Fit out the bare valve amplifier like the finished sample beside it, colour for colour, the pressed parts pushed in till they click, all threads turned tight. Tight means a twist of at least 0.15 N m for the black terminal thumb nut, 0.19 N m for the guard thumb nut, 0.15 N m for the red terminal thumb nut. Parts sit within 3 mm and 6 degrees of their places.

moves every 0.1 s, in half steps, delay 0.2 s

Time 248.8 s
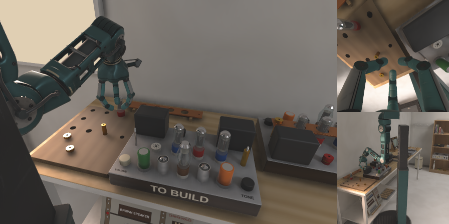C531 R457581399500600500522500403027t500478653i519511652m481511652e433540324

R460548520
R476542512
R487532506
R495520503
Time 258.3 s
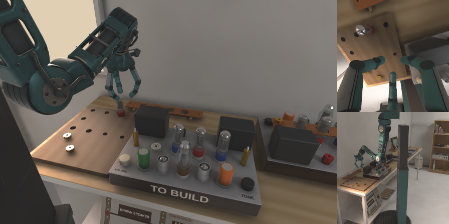C531 R461576414501600500548500412041t500471653i525514652m475514652e441538341

R471516578
R478522559
R486528540500500500500
R493526519
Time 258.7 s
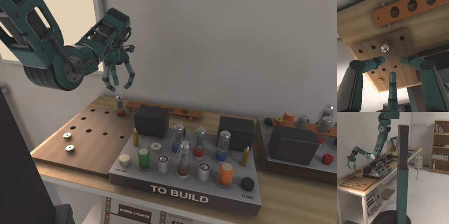C531 R453579434501600500547500412041t500471653i525514652m475514652e442533356

R497518508
R500510502
hold
R502500498
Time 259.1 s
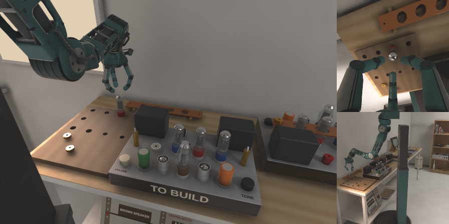C531 R451584439501600500547500412041t500471653i525514652m475514652e442531360

hold
hold
hold
R500508500
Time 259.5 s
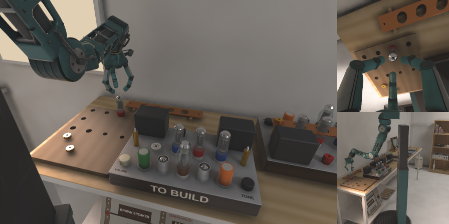C531 R451584439501600500547500412041t500471653i525514652m475514652e442531360

R500520502
R500536502
R500548502
R500550500
R500542500t500503500i498499500m502499500
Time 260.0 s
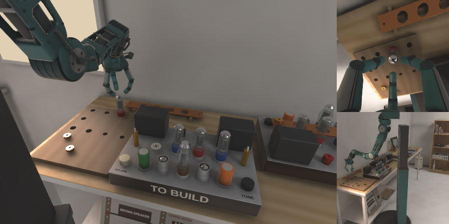C531 R451588440500600500547500412041t500471653i525514652m475514652e442531360

R500530500t500506500i496498500m504498500
R500518500
R500508500t500506500i496498500m504498500
Rt500506500i496498500m504498500
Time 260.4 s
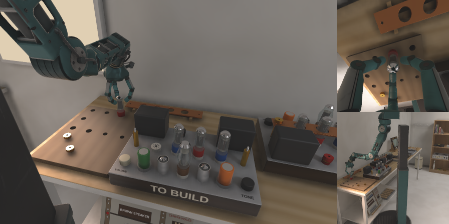C531 R451598440501600500547500412037t500473653i524514652m476514652e443531361

Rt500505500i496498500m504498500
R500500498t500506500i496498500m504498500
Rt500502500i499500500m501499500
Rt500509496i490494495m511494495
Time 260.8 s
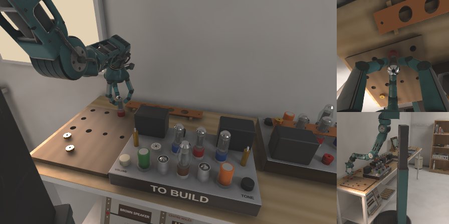C531 R451599440501600500547500412027t500480653i520511652m480511653e443531361

Rt500516491i480488488m521488488
Rt500522487i473485482m527485482
R500498502t500520488i474485483m526485483
R500490500t500519489
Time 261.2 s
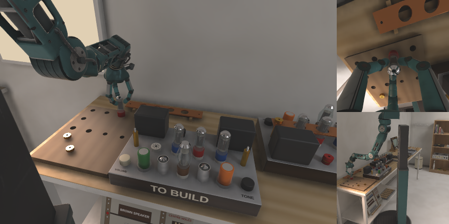C531 R451599440501600500547500412023t500483652i519511652m482511652e443531361

R500476498m525486484
R503458492500502502500t500519490m525486484
R506440485500506502500
R516430462500512500500
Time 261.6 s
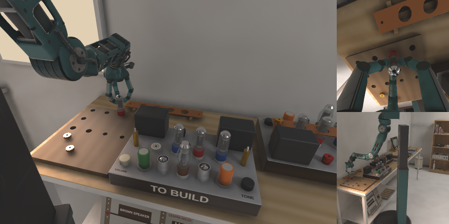C531 R451596440501600500547500412022t500483652i518510652m482510652e442531360

R526428439498518500500
R532430424498522500500
R535434418500522500500
R538438415500524500500
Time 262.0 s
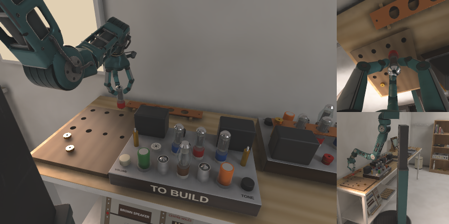C531 R455582432500600500540500408022t500483652i518510652m482510652e442534353

R540440415498524500500
R540444415496526499500
R542448414498526500500
R547458410498526500500i474486484m526487484
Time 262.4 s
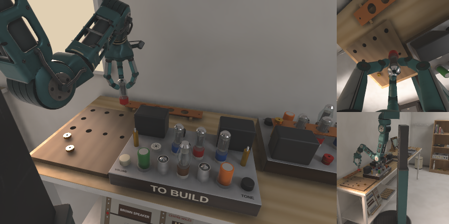C531 R462568414500600501523501403022t500483652i518510652m482510652e441538342

R553470409498526500500i474486484m526487484
R558490412498526500500i474486484m526487484
R563512419498526500500i474486484m526487484
R566538429498526500500i474486484m526487484
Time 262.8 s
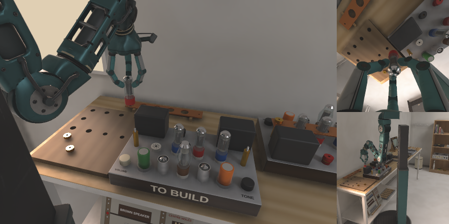C531 R472559395500600501504501400022t500483652i518510652m482510652e440539333

R564556443498524500500i474486484m526487484
R555562458498520500500i474486484m526487484
R545562469498516500500t500518490i474486484m526487484
R532554479500510498500i474486484m526487484
